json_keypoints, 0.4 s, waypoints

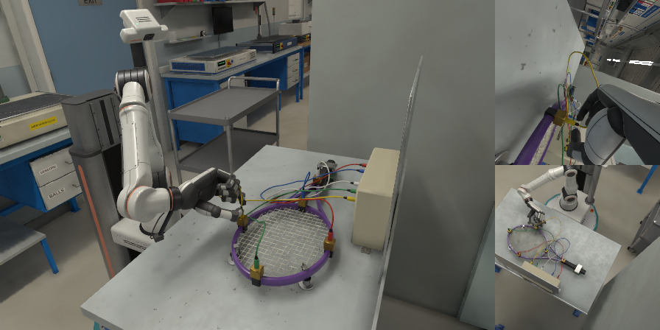R 482 -76 105, 90 31 -30, -30 95 6, 10, tips 24 44 155, 25 89 157, 9 62 104, -14 57 93, -30 55 84. Base. Camera 870 -755 619, -43 79 -44, 89 46 -5
{"arm": {"points": [373.7, -112.9, 140.4, 486.7, -90.1, 103.9, 477.7, -62.0, 105.7], "thumb": [24.4, 44.4, 155.0], "index": [24.9, 88.7, 156.7], "middle": [8.7, 61.8, 104.0], "ring": [-13.9, 57.3, 93.0], "little": [-30.3, 55.3, 84.1]}, "base": [0.0, 0.0, 0.000]}

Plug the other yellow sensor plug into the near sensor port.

{"arm": {"points": [359.8, -118.0, 145.7, 472.4, -94.3, 108.9, 463.8, -67.4, 110.6], "thumb": [24.5, 44.6, 154.1], "index": [25.1, 87.9, 156.6], "middle": [8.8, 61.7, 108.3], "ring": [-14.0, 57.4, 93.5], "little": [-29.8, 55.4, 84.5]}, "base": [0.5, 0.2, 0.000]}
